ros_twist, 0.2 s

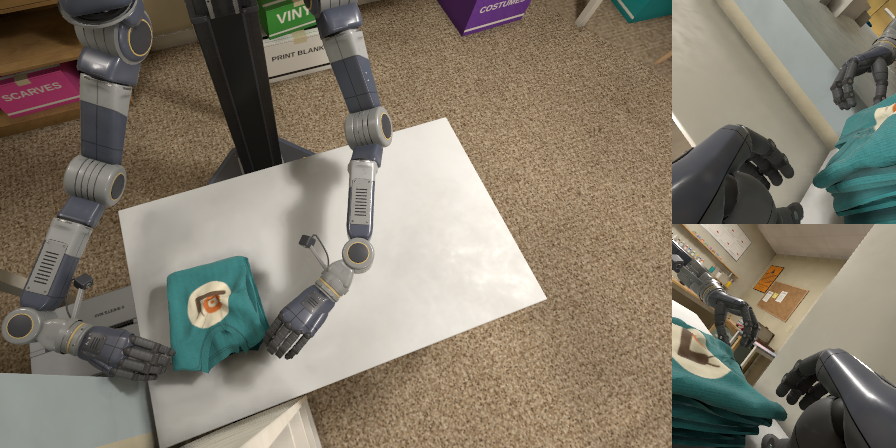R 626 -325 78, 40 58 -71, 40 58 71, 39, tips 15 19 124, 21 74 125, 4 74 125, -12 75 122, -27 77 110. L 675 -99 82, 34 -62 -71, -34 62 -71, 25, tips 15 -27 124, 21 -67 125, 4 -68 125, -12 -67 121, -27 -70 109. Base. Camera 787 -48 922, -34 16 -92, 33 94 4

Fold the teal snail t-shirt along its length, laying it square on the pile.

right_twist: {linear: {x: 0.008, y: 0.019, z: -0.001}, angular: {x: 0.00, y: 0.00, z: 0.00}}
right_gripper: {position: 0.038}
right_thumb: {thumb_x: -0.001, thumb_y: 0.006, thumb_z: 0.000}
right_index: {index_x: 0.000, index_y: -0.005, index_z: 0.000}
right_middle: {middle_x: 0.000, middle_y: 0.000, middle_z: 0.000}
right_ring: {ring_x: 0.000, ring_y: 0.000, ring_z: 0.000}
right_little: {little_x: 0.000, little_y: 0.000, little_z: 0.000}
left_twist: {linear: {x: 0.000, y: 0.000, z: 0.000}, angular: {x: 0.00, y: 0.00, z: 0.00}}
left_gripper: {position: 0.025}
left_thumb: {thumb_x: 0.000, thumb_y: 0.000, thumb_z: 0.000}
left_index: {index_x: 0.000, index_y: 0.000, index_z: 0.000}
left_middle: {middle_x: 0.000, middle_y: 0.000, middle_z: 0.000}
left_ring: {ring_x: 0.000, ring_y: 0.000, ring_z: 0.000}
left_little: {little_x: 0.000, little_y: 0.000, little_z: 0.000}
cmd_vel: {linear: {x: 0.000, y: 0.000}, angular: {z: 0.00}}
